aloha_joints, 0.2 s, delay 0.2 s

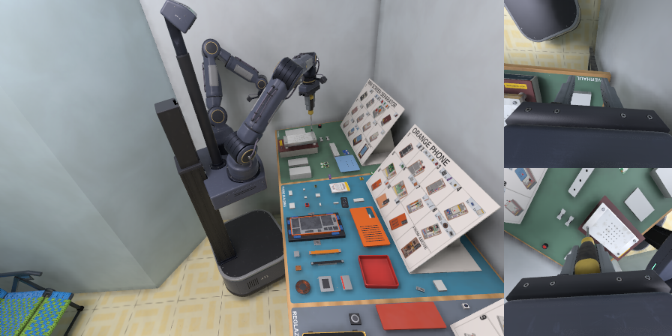R joints -10 43 30 74 -36 83 -67, 508 -33 234, 0 0 -100, -93 -36 0, 29. L joints 2 16 5 121 -29 48 -1, 365 222 122, 0 0 -100, 42 91 0, 44. Torso joints 498. Base. Camera -142 -1081 766, 21 79 -57, 91 -37 -19
[0.032, 0.272, 0.090, 2.118, -0.511, 0.841, -0.014, 0.40, -0.173, 0.744, 0.522, 1.283, -0.635, 1.450, -1.162, 0.26, 0.498, 0.000, 0.000, 0.000]

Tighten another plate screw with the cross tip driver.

[0.032, 0.272, 0.090, 2.118, -0.511, 0.841, -0.015, 0.40, -0.093, 0.779, 0.660, 1.300, -0.727, 1.470, -1.737, 0.00, 0.498, 0.000, 0.000, 0.000]
